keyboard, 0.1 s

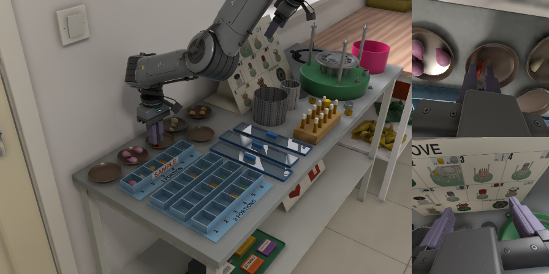R 253 483 1504, -34 87 35, 53 -12 84, 94. L -159 709 1113, 1 100 0, 66 0 76, 15. Base. Camera 739, 0 53 84, 100 0 0

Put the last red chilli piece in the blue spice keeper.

L> f2
